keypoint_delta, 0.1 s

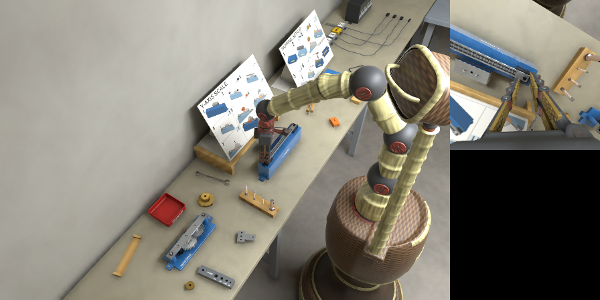R 85 1347 1142, -1 100 1, -12 1 -99, 25. Base. Camera 1472, -5 75 66, 100 7 0

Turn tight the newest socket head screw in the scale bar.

R501500497476500496524500504 B500500500
